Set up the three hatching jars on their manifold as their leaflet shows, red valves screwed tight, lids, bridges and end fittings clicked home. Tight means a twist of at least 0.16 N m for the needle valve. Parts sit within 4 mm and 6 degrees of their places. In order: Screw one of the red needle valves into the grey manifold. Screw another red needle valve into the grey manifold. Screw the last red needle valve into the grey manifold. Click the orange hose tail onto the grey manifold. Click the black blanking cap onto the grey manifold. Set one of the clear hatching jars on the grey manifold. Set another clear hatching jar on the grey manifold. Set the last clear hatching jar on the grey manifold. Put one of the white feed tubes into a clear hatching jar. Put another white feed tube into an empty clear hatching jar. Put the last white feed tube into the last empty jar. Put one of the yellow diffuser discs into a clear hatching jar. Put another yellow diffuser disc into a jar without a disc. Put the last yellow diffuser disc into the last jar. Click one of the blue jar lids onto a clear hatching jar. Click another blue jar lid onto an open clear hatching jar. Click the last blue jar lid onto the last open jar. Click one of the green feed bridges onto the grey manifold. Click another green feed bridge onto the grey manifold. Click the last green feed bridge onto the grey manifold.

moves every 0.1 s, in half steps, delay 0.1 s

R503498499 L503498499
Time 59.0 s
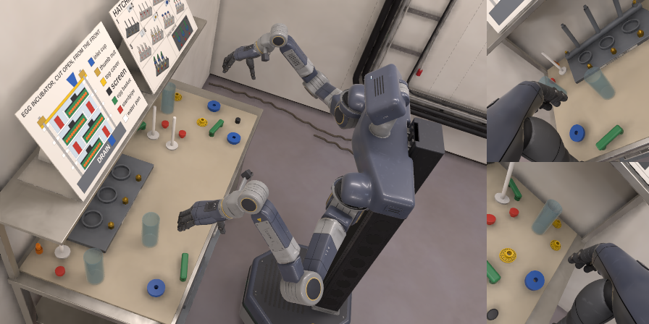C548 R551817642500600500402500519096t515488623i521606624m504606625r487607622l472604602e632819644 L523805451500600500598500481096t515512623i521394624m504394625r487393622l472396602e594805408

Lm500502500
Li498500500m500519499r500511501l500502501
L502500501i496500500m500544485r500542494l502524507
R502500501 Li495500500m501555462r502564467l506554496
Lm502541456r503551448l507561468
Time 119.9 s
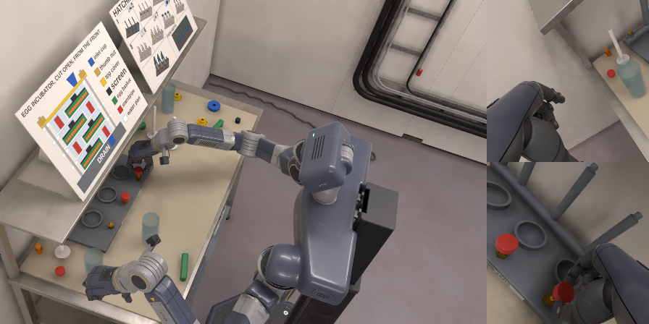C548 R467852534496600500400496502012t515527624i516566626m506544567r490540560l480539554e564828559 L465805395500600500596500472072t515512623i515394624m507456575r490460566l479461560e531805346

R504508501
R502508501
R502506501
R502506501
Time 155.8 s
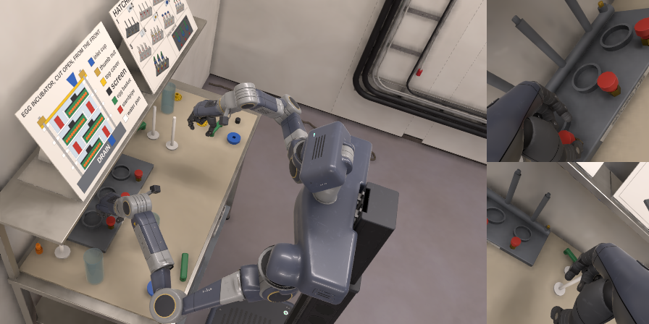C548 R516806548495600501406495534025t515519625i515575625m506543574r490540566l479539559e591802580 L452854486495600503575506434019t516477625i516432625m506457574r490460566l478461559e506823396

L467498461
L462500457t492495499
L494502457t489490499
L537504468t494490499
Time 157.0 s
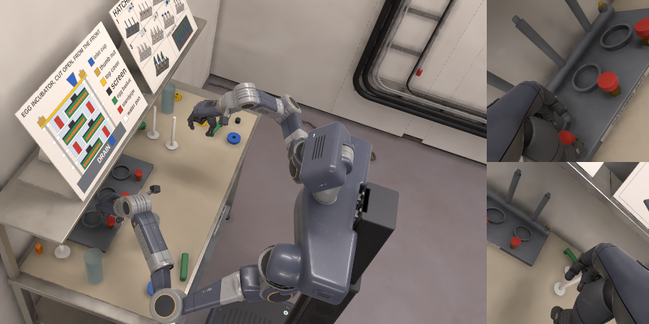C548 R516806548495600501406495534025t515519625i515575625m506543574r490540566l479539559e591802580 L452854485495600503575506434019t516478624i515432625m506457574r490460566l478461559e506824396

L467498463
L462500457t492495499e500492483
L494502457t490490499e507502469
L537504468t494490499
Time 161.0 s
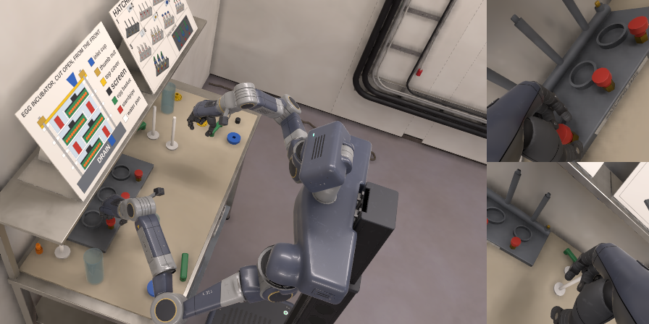C548 R516806548495600501406495534025t515519625i515575625m506543574r490540566l479539559e591802580 L455854484494600503575507434018t515476624i515431625m506457574r490460566l478461559e507825393

L469498474
L467498463
L464498459
L493500466t494493499
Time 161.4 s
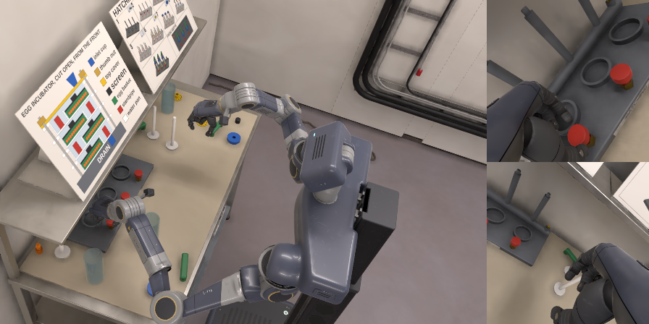C548 R516806548495600501406495534025t515519625i515575625m506543574r490540566l479539559e591802580 L448854480495600503575506434024t518482625i515431625m506457574r490460566l478461559e507823394

L531504477e513512471
L542502500t500499500e507508486
L534498523
L537498534
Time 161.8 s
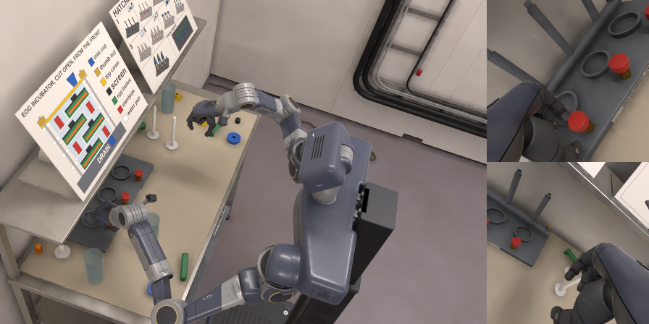C548 R515806547495600501406495534025t515519625i515575625m506543574r490540566l479539559e591802580 L452855477494600504575507434019t514476624i515428626m506457574r490460566l478461559e508825390

L539500535
L507498528i501506499
L470496519i500502500
L463496497
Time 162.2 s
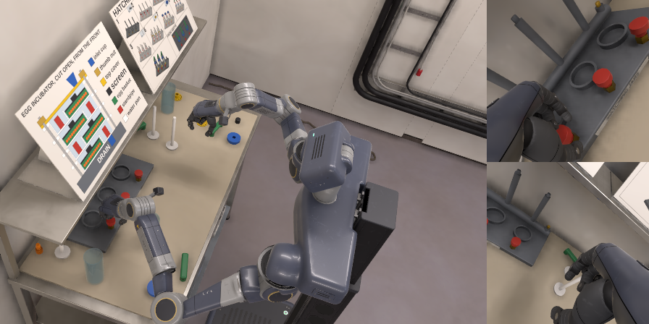C548 R516806548495600501406495534025t515519625i515575625m506543574r490540566l479539559e591802580 L455854484494600503575506434018t515476624i515430625m506457574r490460566l478461559e507825394

L471498475
L467498463
L464498459e500492483
L491500465t493493499e505500474
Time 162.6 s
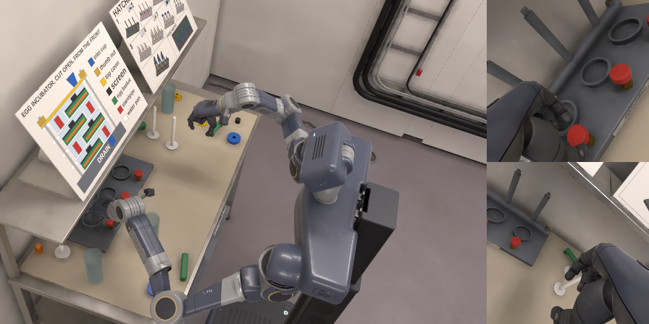C548 R516806548495600501406495534025t515519625i515575625m506543574r490540566l479539559e591802580 L448854480495600503575506434024t518482625i515430625m506457574r490460566l478461559e507824394

L532504475e513514471
L542502500t500499500
L534498523
L535498534i500501500
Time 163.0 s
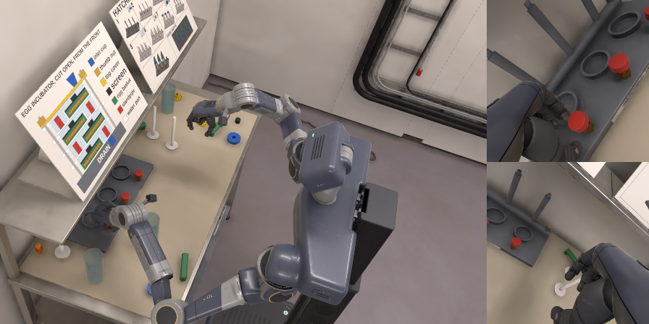C548 R515806547495600501406495534025t515519625i515575625m506543574r490540566l479539559e591802580 L452855477494600504575507434019t514476624i514428626m506457574r490460566l478461559e508825390

L539500533500500500500
L511500517500490500500i501506499
L475498498500478500500
L470498489500470500500i500501500
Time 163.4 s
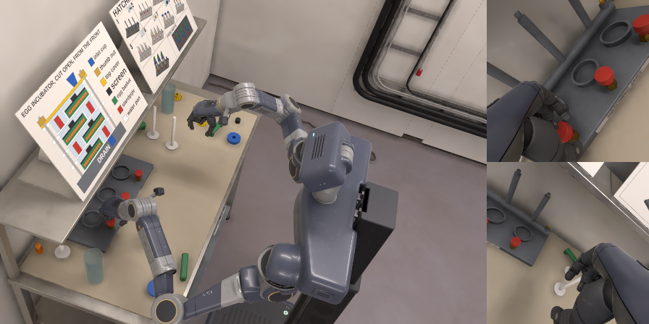C548 R516806548495600501406495534025t515519625i515575625m506543574r490540566l479539559e591802580 L455855483494600503578507438018t515476624i515430625m506457574r490460566l478461559e508826393

L481498487500468500500e493492513
L494498492500468500500e495494513
L499498496500470500500e496496518
L503498499500482500500
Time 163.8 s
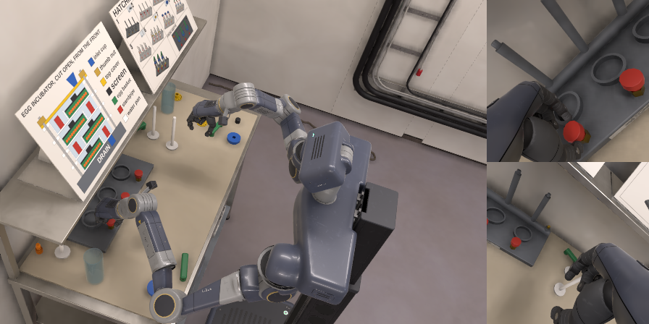C548 R515806548495600501406495534025t515519625i515575625m506543574r490540566l479539559e591802580 L451855481494600502591506459018t515476624i515430626m506457574r490460566l478461559e507824396

hold
hold
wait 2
L501500496
hold
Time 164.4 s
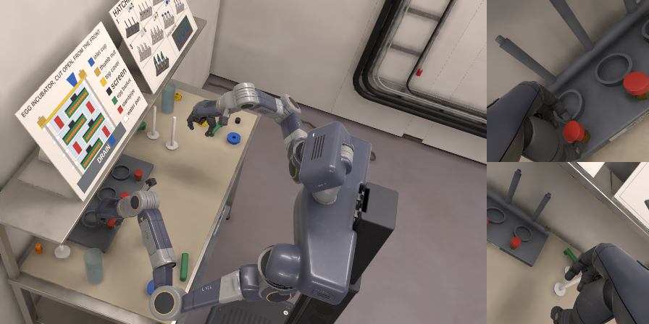C548 R516806548495600501406495534025t515519625i515575625m506543574r490540566l479539559e591802580 L451855481494600501593506463018t515476624i515430626m506457574r490460566l478461559e506824398

hold
hold
L501500496t500495500i500506500
hold
Lt500498500i500506500
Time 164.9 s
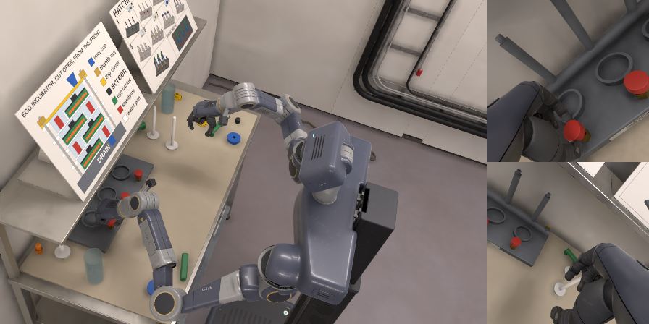C548 R516806548495600501406495534025t515519625i515575625m506543574r490540566l479539559e591802580 L451855480494600502593506463015t515475625i515433626m506457574r490460566l478461559e507824398

Lt501493498i501507498
Lt502479494i503521493m500500497r500499498l501499498
Lt503467487i505532486r500500497
Lt504464485i507534484m500500497r500500497l501499497
Lt504463484i506535483m500500497r500500497
L503498499500512500500t503464485m500500497r500500497l501500498
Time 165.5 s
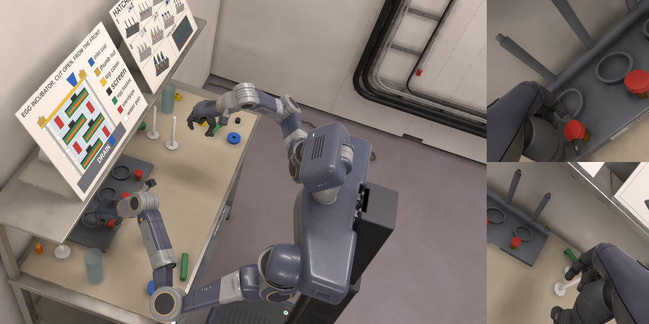C548 R516806548495600501406495534025t515519625i515575625m506543574r490540566l479539559e591802580 L451855480494600501593506463012t515473624i516435626m506457571r490460563l479460557e507824398

L501498498500524500500t504464485m500500497r500500497l500500498
L501498498502530501500m500500497r500500497l500500498
L501498496502532501500
L503498499500532500500m500500497r500499497l500499498
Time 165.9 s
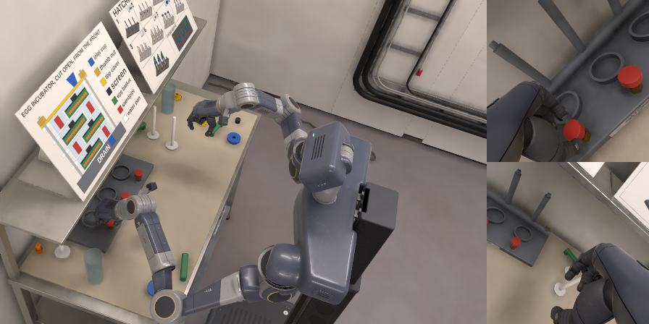C548 R516806548495600501406495534025t515519625i515575625m506543574r490540566l479539559e591802580 L451855480494600502587506450012t516473624i515435625m506456568r490460560l479460554e507825395

L503498499500532500500
L502498501502532501500t500465485m500500497l500499498
L504498501502530501500e499492491
L504498499500530500500t498465485m500499498r500499499l500499499
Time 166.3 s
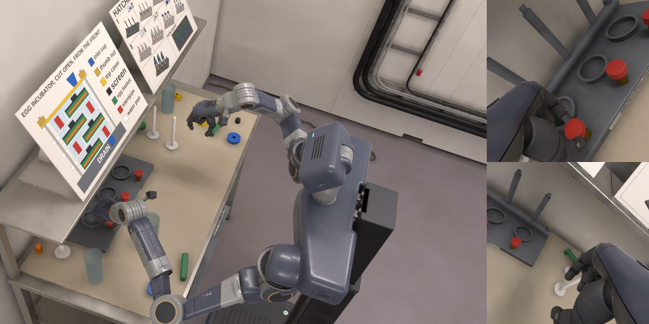C548 R515806548495600501406495534025t515519625i515575625m506543574r490540566l479539559e591802580 L451855480495600504573506431012t519472624i515435625m507456565r490459557l478459552e508825392

L504498501500532500500
L504498501500532500500
L506498500502530501500t496465485r499499499
L506498500502520501500
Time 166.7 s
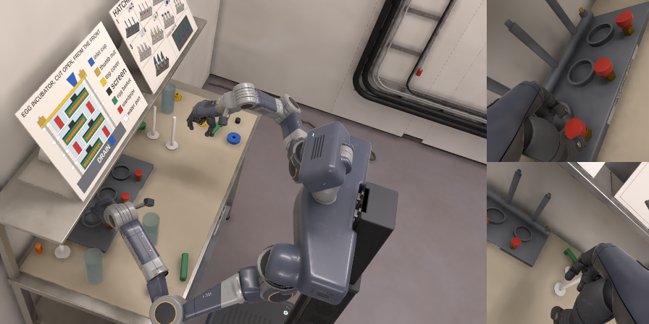C548 R515807548495600501406495534025t515519625i515575625m506543574r490540566l479539559e591802580 L451855480496600504556506417012t521472624i515435625m507455563r490458556l478458551e507823391

Lt494466485
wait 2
Lt495482494i503520493
Lt501500500i500501500
Lt500502500i500499500
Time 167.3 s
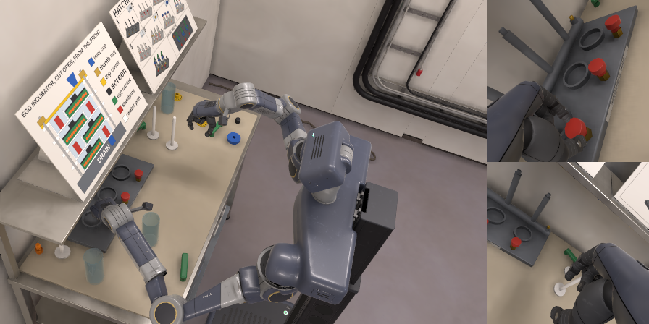C548 R515806548495600501406495534025t515519625i515575625m506543574r490540566l479539559e591802580 L451855480496600505549507413012t521471624i515435626m507455563r489458556l478458551e507823391

L506498502498500499500t500503500i500498500
L506500500498486499500t499503500i500497500
L503500499500470500500t498504500i500496500m500501503r500501502l500501501
L501500496500464500500t496503500m500501506r501503503l501502505
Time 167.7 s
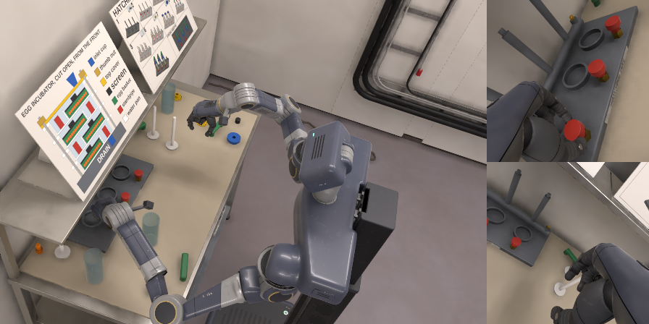C548 R516806548495600501406495534025t515519625i515575625m506543574r490540566l479539559e591802580 L451855480496600505552506415017t522475624i515431626m507455563r489458556l478458551e507823392

L501500498500464500500t495502500i500499499m500500507r500502506l500501503e497498501
L503500499500464500500t496500500m500500506r500501504l501502504
L503498499500462500500m500500502r500500503l501502503
L503498499500462500500m500500502r500500502
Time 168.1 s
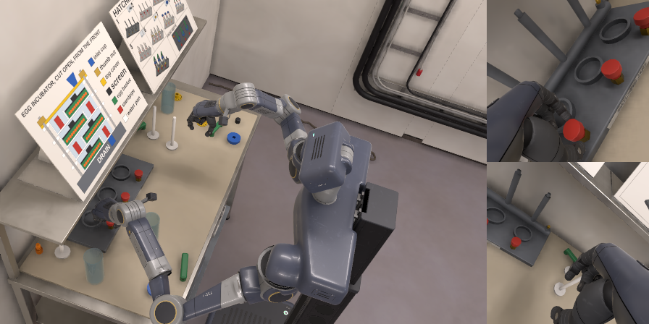C548 R516807548495600501406495534025t515519625i515575625m506543574r490540566l479539559e591802580 L451855480495600504573506432021t517478624i515429625m507456570r490460561l478460555e507824392

L503498499500464500500t499500500m500500502r500500502l500500502
L502498501499464502500m500501503r500500502
L501498498499466502500m500500502r500500502l500500501
L501498498500478500500m500500502r500500502l501500501
